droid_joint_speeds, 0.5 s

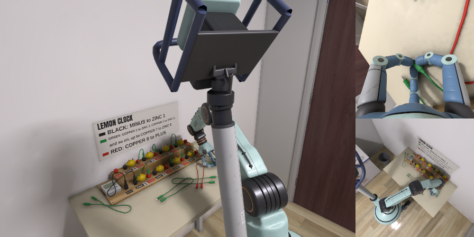R joints 25 45 75 -15 77 -31, 395 -285 4, -51 -12 -85, 83 18 -53, 8, tips 0 -12 132, 13 3 131, -11 4 131. Torso joints 195. Base. Camera -300 563 697, 72 -60 -34, -65 -76 -4

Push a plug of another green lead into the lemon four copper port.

[0.00, 0.00, 0.00, 0.00, 0.00, 0.00, 1.00, 0.000, -0.013, 0.008, 0.018, 0.005, 0.010, -0.019, 0.005, 0.011, 0.000, 0.000, 0.000, 0.000]
